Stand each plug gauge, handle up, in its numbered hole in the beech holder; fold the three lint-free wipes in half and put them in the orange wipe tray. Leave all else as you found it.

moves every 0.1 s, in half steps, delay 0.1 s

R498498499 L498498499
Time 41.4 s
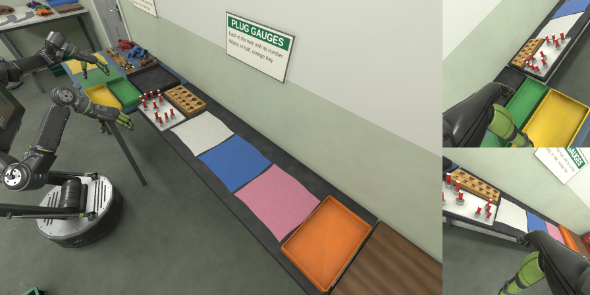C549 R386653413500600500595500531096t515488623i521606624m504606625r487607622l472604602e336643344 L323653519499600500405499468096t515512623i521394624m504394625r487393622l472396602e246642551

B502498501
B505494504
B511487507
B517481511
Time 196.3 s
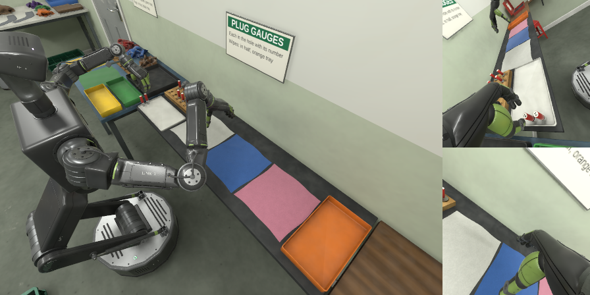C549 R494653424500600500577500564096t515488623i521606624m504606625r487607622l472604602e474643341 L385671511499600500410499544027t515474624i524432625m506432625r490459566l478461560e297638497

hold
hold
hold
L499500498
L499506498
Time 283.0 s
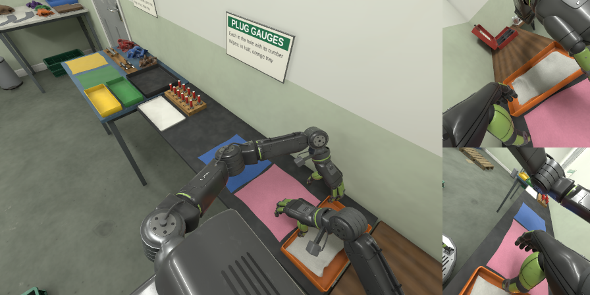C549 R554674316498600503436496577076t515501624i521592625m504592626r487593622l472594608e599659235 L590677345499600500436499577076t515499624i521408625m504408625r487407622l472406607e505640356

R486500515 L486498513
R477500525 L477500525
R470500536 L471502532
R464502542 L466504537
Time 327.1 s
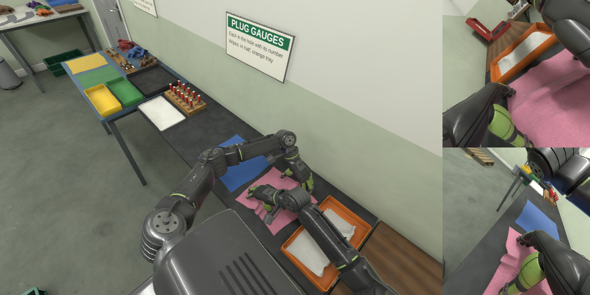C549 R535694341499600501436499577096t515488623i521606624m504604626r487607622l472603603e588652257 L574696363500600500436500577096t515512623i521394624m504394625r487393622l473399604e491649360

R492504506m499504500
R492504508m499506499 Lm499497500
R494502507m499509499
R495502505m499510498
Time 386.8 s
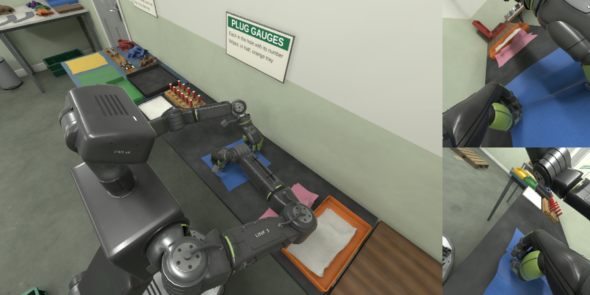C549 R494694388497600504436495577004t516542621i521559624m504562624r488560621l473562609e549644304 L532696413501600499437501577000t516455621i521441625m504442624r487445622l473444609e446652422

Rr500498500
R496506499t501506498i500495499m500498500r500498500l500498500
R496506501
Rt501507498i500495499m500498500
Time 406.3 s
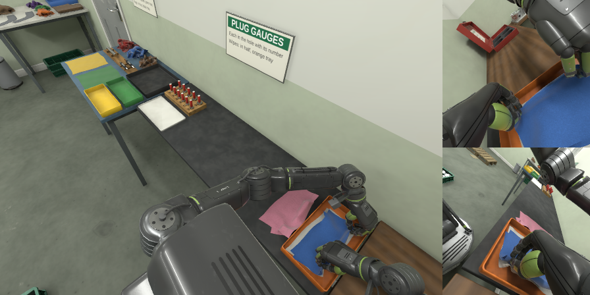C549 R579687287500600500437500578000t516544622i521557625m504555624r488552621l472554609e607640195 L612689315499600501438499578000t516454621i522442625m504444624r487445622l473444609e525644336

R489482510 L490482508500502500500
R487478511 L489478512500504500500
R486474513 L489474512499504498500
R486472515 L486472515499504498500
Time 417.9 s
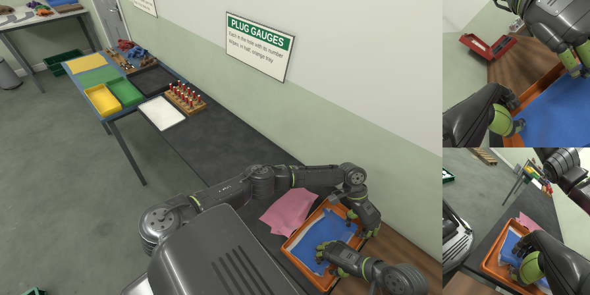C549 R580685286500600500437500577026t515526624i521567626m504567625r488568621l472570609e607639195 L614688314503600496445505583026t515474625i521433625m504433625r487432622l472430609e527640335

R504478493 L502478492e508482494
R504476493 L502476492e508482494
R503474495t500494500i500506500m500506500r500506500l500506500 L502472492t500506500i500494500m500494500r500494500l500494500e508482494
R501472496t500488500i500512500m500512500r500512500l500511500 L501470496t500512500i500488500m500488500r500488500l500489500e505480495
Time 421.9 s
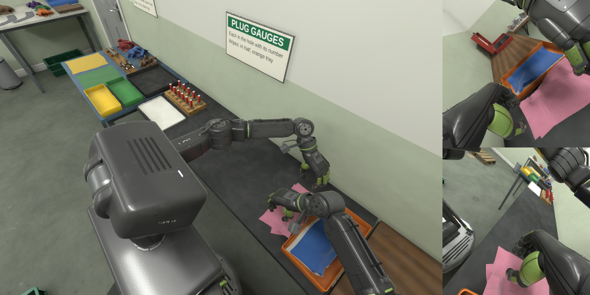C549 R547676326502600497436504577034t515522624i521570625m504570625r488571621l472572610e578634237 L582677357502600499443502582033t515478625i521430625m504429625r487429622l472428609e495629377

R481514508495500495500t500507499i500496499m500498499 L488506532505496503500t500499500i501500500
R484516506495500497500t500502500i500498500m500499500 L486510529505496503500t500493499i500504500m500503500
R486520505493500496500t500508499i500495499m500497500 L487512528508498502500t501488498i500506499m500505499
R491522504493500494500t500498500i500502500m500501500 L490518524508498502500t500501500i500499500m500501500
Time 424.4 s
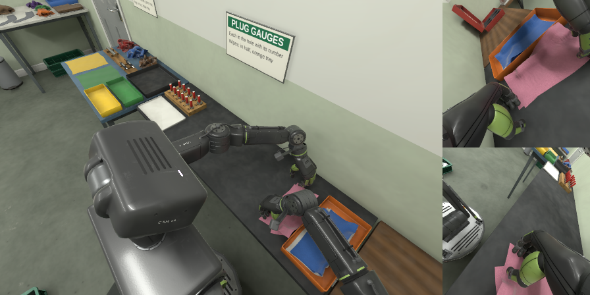C549 R543693327513598484438521575030t515524624i521569625m504569625r488570621l472572610e578639247 L579695369495599514438486577030t515476624i521431625m504431625r487430622l472428609e494636378

R498502499 L495500503
R495502503 L494500507
R492502506 L492500508
R489502510i500502501 L489500510
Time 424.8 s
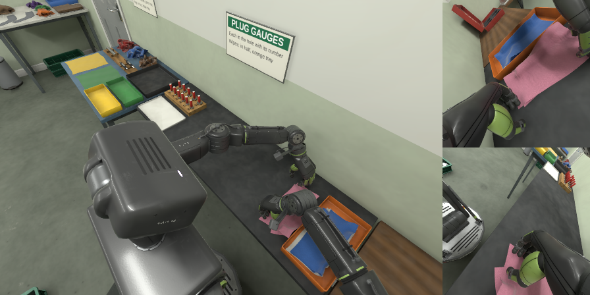C549 R543693327513598484438521576029t515524624i521567625m504568625r488570621l472572610e578639247 L578695370495599514438486577030t515476624i521430625m504431625r487430622l472428609e494636378

R486504513 L486500515
R483504516m500502501 L483500518
R480504520i500507502 L480500520i499501500
R480504522i500509502m500504502 L480500522i499502500
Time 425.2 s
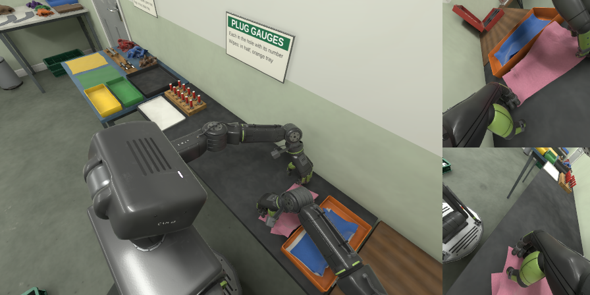C549 R541693330513598484438521576026t515524624i521563624m504566624r488570621l472572610e578640250 L576695373496599514438487577030t515476624i521430625m504431625r487430622l472428609e492636381

R477504523i501511502m500505502 L477500523
R477506525i501512502m500506502 L477500525i500503500
R477506525i501513503m500507503 L477498525
R475506524i501515503m500508503 L479498526i500503500
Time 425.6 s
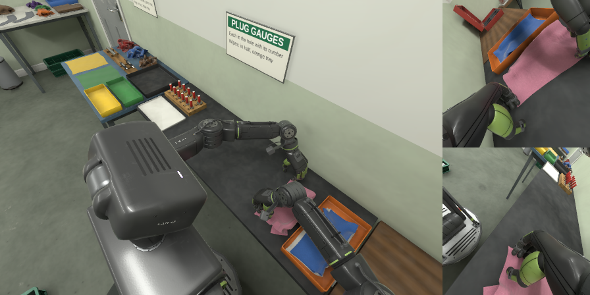C549 R537693334513598484438521576025t515524624i521563624m504565624r488570621l472572610e577640256 L572695378496599514438487577030t515476624i520430626m504431625r487430622l472428609e488637385

R476506523i501516503m500509503 L480498522
R478508519i501517503m500510503 L483498518i500502500
R481506516i501518502m500510503 L486498513i501502500
R487506511i501520502m500511503 L491498510
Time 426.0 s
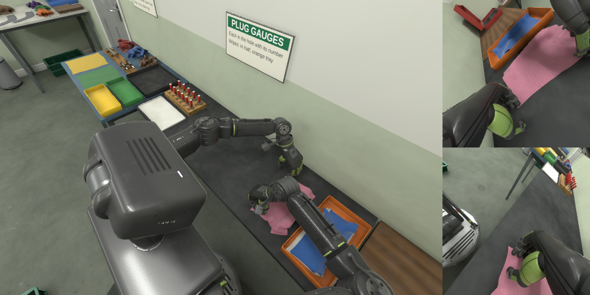C549 R534693338513598484438521576026t515524624i521563624m504566624r488570621l472572610e576641261 L568695382495599514438486577029t515476624i520432626m504431625r487430622l472428609e484637388

R490506508i501520502m500511503 Li501500499
Ri501519502
R493508502i500519502m500510503 Li500499500
Li499498500
Rm499510503
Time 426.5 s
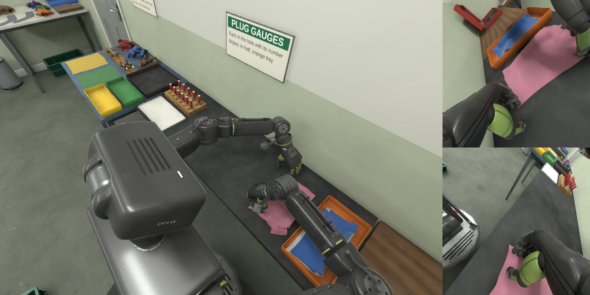C549 R533693339513598484438521576029t515524624i521568625m504569625r488570621l472572610e576641263 L568695383495599514438486577029t515476624i522432625m504431625r487430622l472428609e483637389

Ri501519502 L498494501i500499500
L498490499
L498488493
Rm500510502 L497488487499500502500
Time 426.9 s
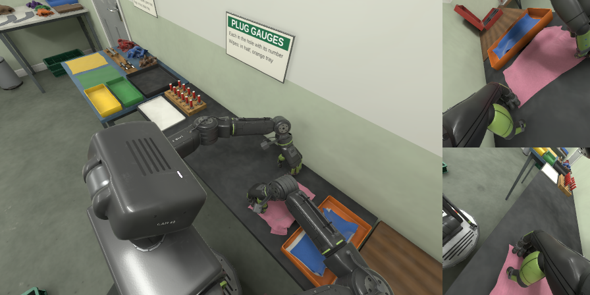C549 R533693339513598484438520576030t515524624i521568625m504569625r488570621l472572610e576641263 L568694382495599514438486577030t515476624i521431625m504431625r487430622l472428609e483637389

L497492479497500503500
Ri501519501 L499496473497500505500
L498500475497500503500
L499502481498500501500
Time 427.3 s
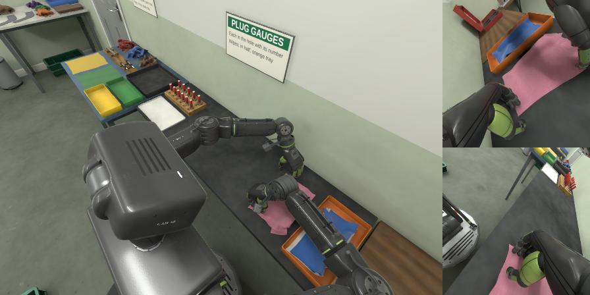C549 R533693339513598484438520576030t515524624i521569625m504570625r488570621l472572610e576641263 L568693377492599512438486577030t515476624i521431625m504431625r487430622l472428609e484636388

L498508491498500501500
Rm499508502 L497508497
hold
L498500501
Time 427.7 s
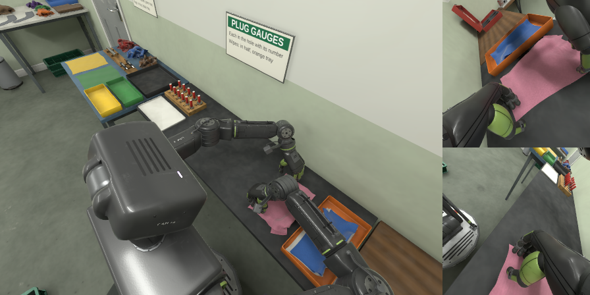C549 R533693339513598484438520576031t515524624i521569625m504570625r488570621l472572610e576641263 L568694375491599511438486578030t515476624i521431625m504431625r487430622l472428609e485637388

hold
Rm500507502
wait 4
Rm500506503 L497500503
hold
Ri501519502 L498498501
hold
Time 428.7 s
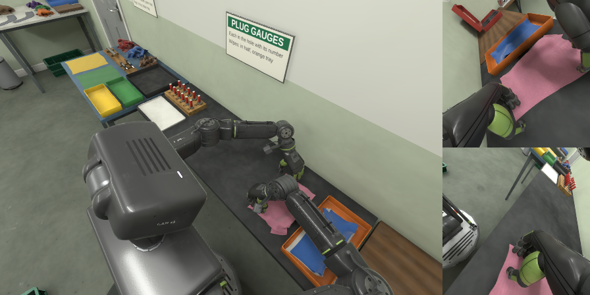C549 R533693339513598484438520576031t515524624i521570625m504569626r488570621l472572610e576641263 L568695375492599511438486578030t515476624i521431625m504431625r487430622l472428609e485637388

hold
R493510502i501518501
R493506502m499506501 L498502501
R493504502
R493504504i501516501
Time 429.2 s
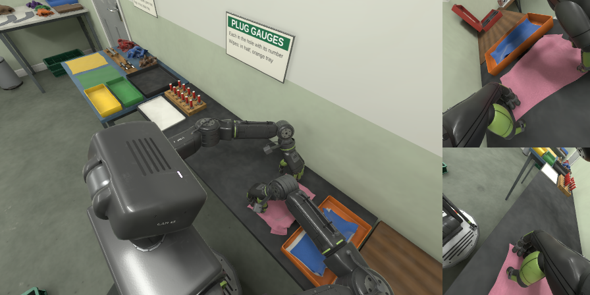C549 R533692339513598484438520576032t515524624i521572626m504571626r488570621l472572610e576641263 L568695375491599511438486578030t515476624i521431625m504431625r487430622l472428609e485638387

R493502502 L498500501
Ri501514500m500503500
R493502502i501512500 L496502501
R490504506i501510500m501500500 L493502504
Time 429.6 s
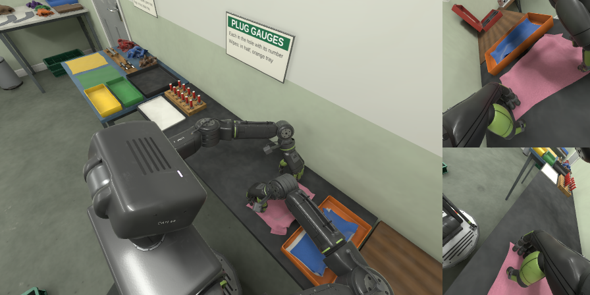C549 R533692340513598484438520576036t515524624i521575626m503574627r488570621l472572610e576640263 L568695376492599511438486578030t515476624i521431625m504431625r487430622l472428609e485638387

R490504508i501507500m501498499 L492502508
R487504509i500506500m500496499 L489502512i499501500
R484504512i500505500m500496499 L486502515
R484504514i500505501 L483502516i499503500
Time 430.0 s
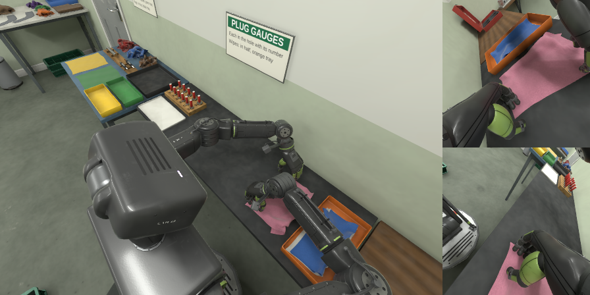C549 R531692341513598484438521576034t515524624i521574626m504572626r488570621l472572610e575641265 L567695377492599511438487578031t515476624i521428626m504431625r487430622l472428609e484638388

R483504518i500504501 L480502520i500504500
R480504522i500505501 L477502523
R477504525i500506501 L476500527i500505499
R475506526 L474500528i500504499
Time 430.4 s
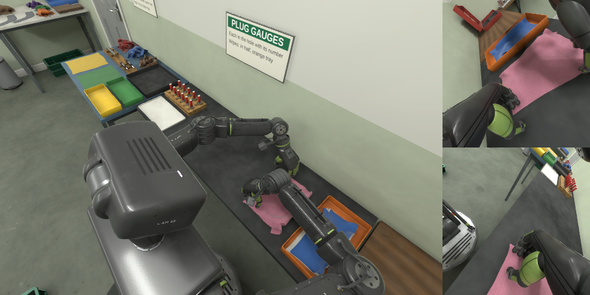C549 R528693345513598484438521575031t515524624i521570625m504569625r488570621l472572610e574641269 L563695381492599511438487578030t515476624i521430626m504431625r487430622l472428609e481638391

R472506528 L474500530
R470506529 L472498530
R469508531i501510502 L472496530i501501500
R469508533i501512502m500502501 L471496532i501499500
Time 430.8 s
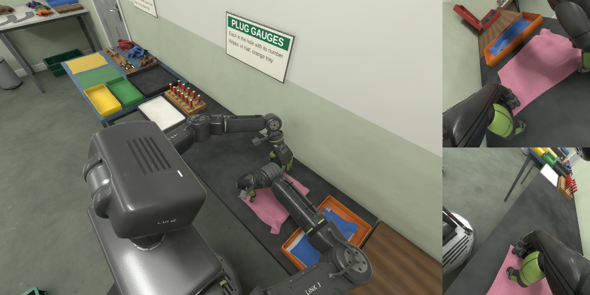C549 R523693351513598484438521575028t515524624i521566625m504567625r488570621l472572610e571642276 L558695388492599511438486578029t515476624i521433625m504431625r487430622l472428609e476639394

R467508533m500503501 L471498534
R467508533i501516502m500504501 L471498534i500498500
R466508535m500505502 L471500532
R466510535i501518502m500506502 L471500532
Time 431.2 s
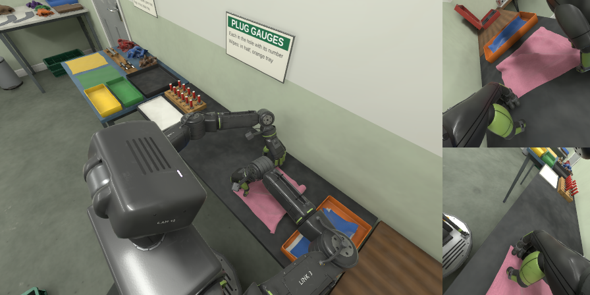C549 R517693359513598484438521575026t515524624i521564624m504566624r488570621l472572610e567642284 L552695395492599511438486578030t515476624i521431625m504431625r487430622l472428609e471639398

R469510533i501519503 L471498532
R469510533i501520503m499508503 L473496532
R469510531i501522503m499509503 L474498530
R469510531i501523503m499510503 L474498530
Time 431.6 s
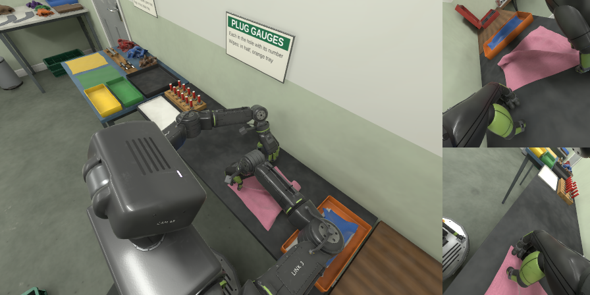C549 R511693366513598484438521575026t515524624i521564624m504566624r488570621l472572610e562643292 L546695402492599511438486578030t515476624i521431625m504431625r487430622l472428609e466639400

R470510529i501524503 L476498527
R471510525i501525503m500511504 L479500526
R474510522i501525502 L482502522
R477510519i502526502m500511503 L483500516
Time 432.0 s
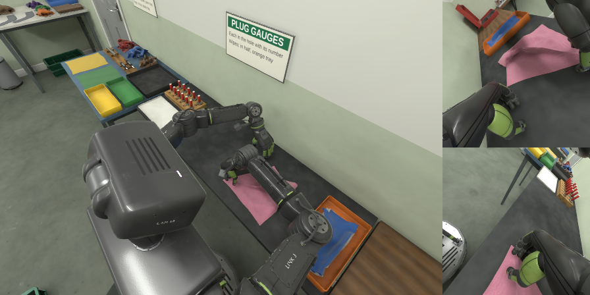C549 R507693371513598484438521576027t515524624i521565625m504568625r488570621l472572610e557643298 L541695408491599511438486578030t515476624i521431625m504431625r487430622l472428609e462640402

R481508516 L486500513
R482508514i502526502 L489500512
R485508509i502525501 L492500508
hold
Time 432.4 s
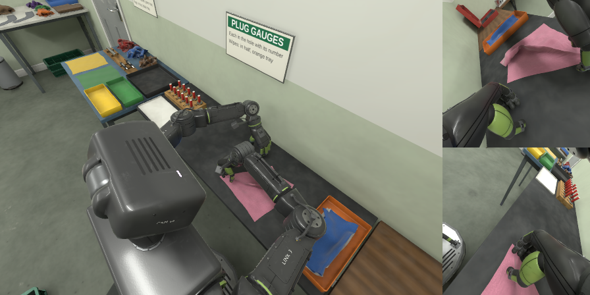C549 R504692374513598484438521576031t515524624i521569626m504571626r488570621l472572610e554642301 L539695411491599511438486578030t515476624i521431625m504431625r487430622l472428609e460640403

R493510502i501523500
Rm500505502 Li499500501
hold
Ri501521500m500504502
Ri501520500m500504501 L500498500t500501500i500499500m500499500r500499500l500499500
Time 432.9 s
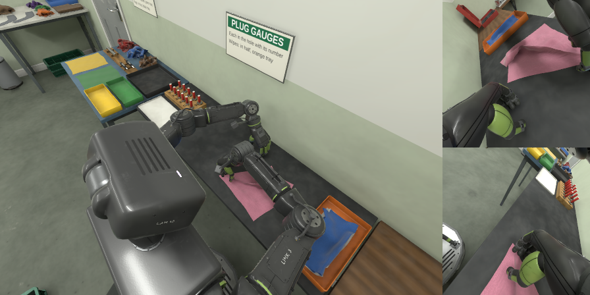C549 R504692375513598484438520576033t515524624i521572626m504572626r488570621l472572610e553642301 L538695411491599511438486578030t515476624i521431626m504431625r487430622l472428609e460640403

Ri501519500m500504501 L500494500
Ri501518500m500503501 L499486496
Ri501518500m500503501 L501478488501502498500
L503476480500504500500
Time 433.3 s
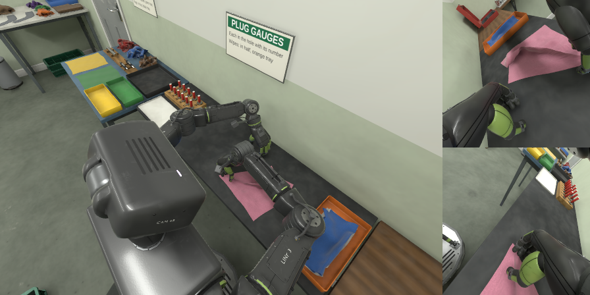C549 R504692375512598484438520576032t515524624i521572626m504571626r488570621l472572610e553642301 L539693410491599511439486578032t515477624i521430626m504430625r487429622l472427609e460639403

Ri501517501m500503501 L507480473498506499500
Ri501516501 L511488466498506499500
Ri500515501 L512496464498504499500
Rm500502500 L512498464498504499500
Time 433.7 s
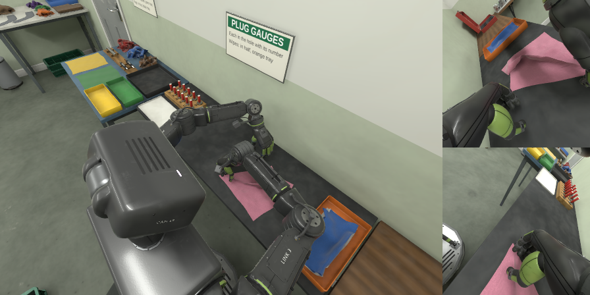C549 R504692375512598484438520576032t515524624i521572625m504571626r488570621l472572610e553642301 L541690404492599510442487580032t515477624i521430626m504430625r487429622l472427609e461638403

Ri500514501 L512498464498506499500
Ri500513501 L513498464500506500500
Ri500513502 L513498464500504500500
L512498464498504499500
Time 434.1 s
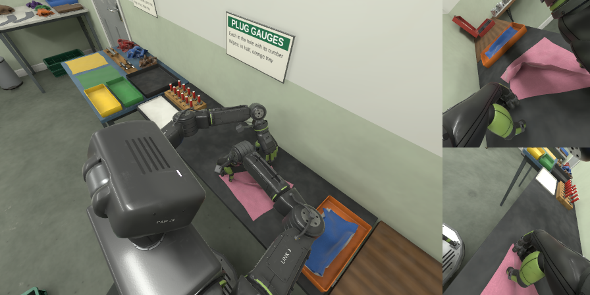C549 R503693375512598484438520575032t515524624i521572625m504571625r488570621l472572610e553643301 L544690396493599510445488583032t515477624i521430626m504430625r487429622l472427609e463639402

Ri501512502m499501501 L512500464498506499500e510498494
Rm499500500 L510508470498506499500
Rm500499500 L506516479
Rm500499500 L501520488498502499500
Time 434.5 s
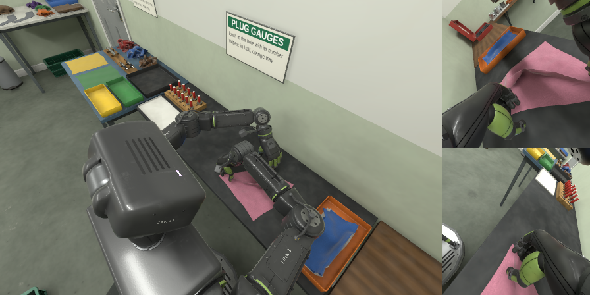C549 R503692375512598484438520576032t515524624i521571626m503571626r488570621l472572610e553643302 L546692389493599509448489585032t515477624i521430626m504430625r487429622l472427609e465639401

Ri501512501 L499514496
Rm500499500 L500508500500502500500
hold
Ri501512501m500498499
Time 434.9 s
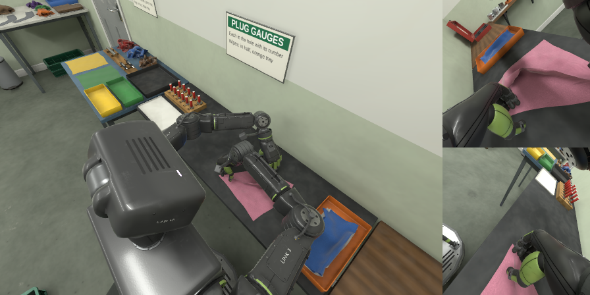C549 R503693375512598484438520576031t515524624i521570626m504570626r488570621l472572610e553643302 L546695389493599508449490586032t515477624i521430626m504430625r487429622l472427609e466641400

hold
hold
Ri500511501
hold
Rm500501500 L501498496
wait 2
Ri501510501
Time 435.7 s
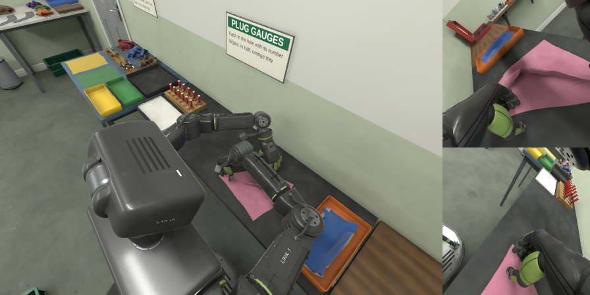C549 R503693375512598484438520576031t515524624i521570625m504570625r488570621l472572610e553643302 L547695388493599508449489585032t515477624i521430626m504430625r487429622l472427609e466641400

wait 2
Ri501510502 L499500498
L499502498
L498504499
Ri501510502 L500506500
hold
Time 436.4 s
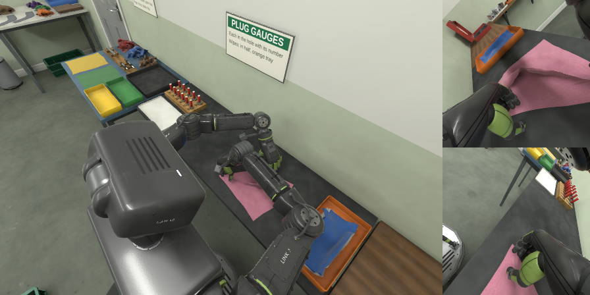C549 R503693375512598484438520576031t515524624i521570626m504570625r488570621l472572610e553643302 L547695388494599508449490586032t515477624i521430626m504430625r487429622l472427609e466642400

Ri501509501 L498506501
Li500499500
hold
Lm501499500
L498506506
L497506510
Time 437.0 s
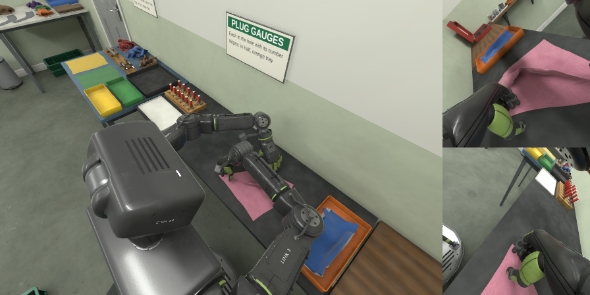C549 R503693375512598484438520576031t515524624i521570626m504570625r488570621l472572610e553643302 L547695388494600508449490586032t515477624i521430625m504430625r487429622l472427609e466642400

L496506514
Ri500508501 L497506518
L497506520i499504500
L496506524m499501500
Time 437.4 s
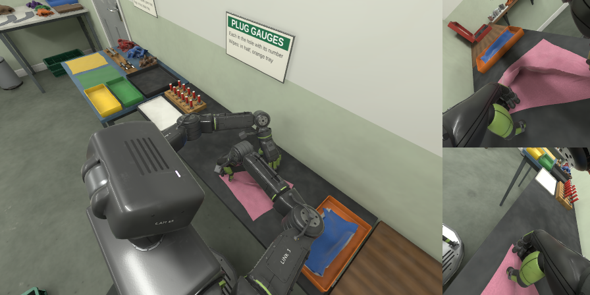C549 R503693375512598484438520576031t515524624i521570626m504570625r488570621l472572610e553643302 L546695390494600507449491586035t515477624i522425626m505429625r487429622l472427609e467642399

L495506528i499507499
L493506527i499509499
Ri501507501 L493504525i499510498
L493504527
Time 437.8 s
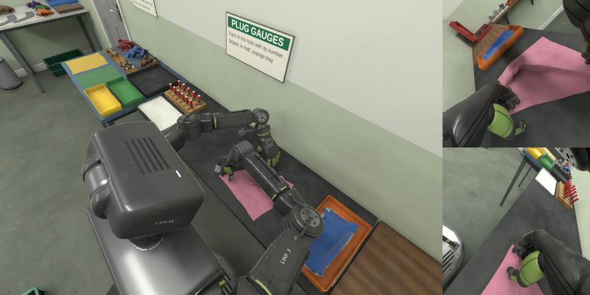C549 R503693375512598484438520576031t515524624i521570626m504570625r488570621l472572610e553643302 L546695395494600507449491586033t515477624i522427626m504430625r487429622l472427609e467642399

L492504525i499507498
L493502521i499501500
L493502519i500497501
L494504517i501496501m500502500
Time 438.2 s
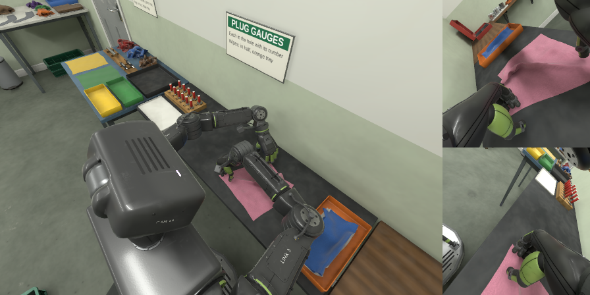C549 R503693375512598484438520576031t515524624i521570625m504570625r488570621l472572610e553643302 L544695400494600508449490586031t515477624i520434624m504428625r487429622l472427609e467641400

L495504513i501497501
Lm500503500
Li500499500
hold
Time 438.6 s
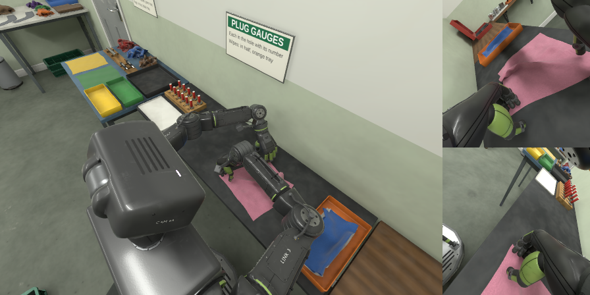C549 R503693375512598484438520576031t515524624i521570625m504570625r488570621l472572610e553643302 L544695401494600508449490586032t515477624i521430625m504430625r487429622l472427609e467641400

L498504501m501500500
Ri501507501 Li499500500m500499500
L498506501m500498500
hold
L497506503
L496506507
L495508511
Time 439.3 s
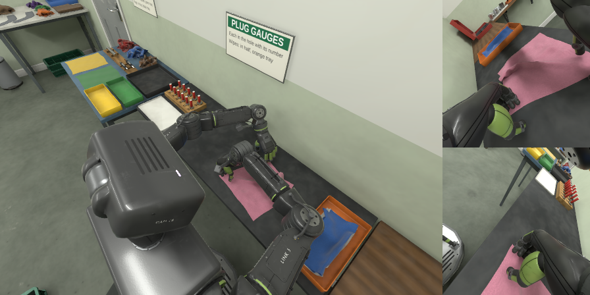C549 R503693376512598484438520576031t515524624i521570625m504570625r488570621l472572610e553643302 L544695402494600507449490586033t515477624i521428625m504429625r487429622l472427609e467641400

L494508515
L491506518i499504500
L490506524i499506500
L487508526i499508500
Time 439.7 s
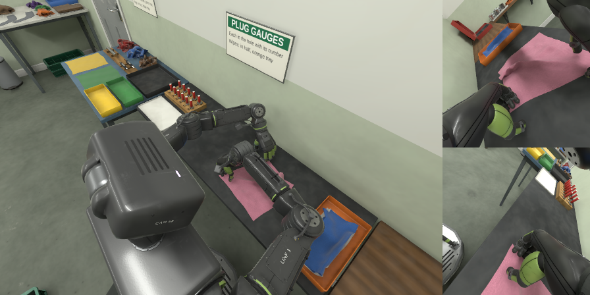C549 R503693375512598484438520576031t515524624i521570625m504570625r488570621l472572610e553643302 L543695404494600507450491586035t515477624i521424626m504429625r487429622l472427609e467641400

Ri500506501 L487508528i499510499
L486506529i499512498
L484506529i499513498
Ri501505501 L485506527i499511498
